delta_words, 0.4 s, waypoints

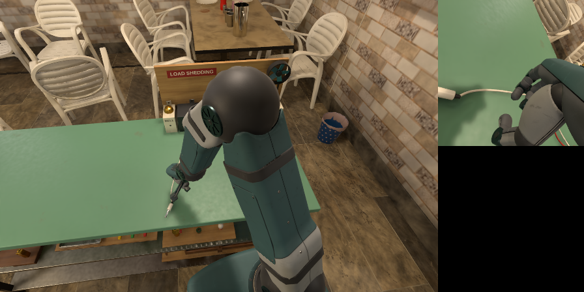R -143 704 429, 10 99 4, -72 5 70, 15, tips 17 25 107, 17 68 108, 6 43 74. Base. Head -15 49. Camera 769, 0 75 66, 100 0 0

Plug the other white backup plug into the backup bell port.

R left 32 down 14 near 48 tipaway 7 ccw 25 tipright 9 close 1t500500500i500500500m500500500 B500500500
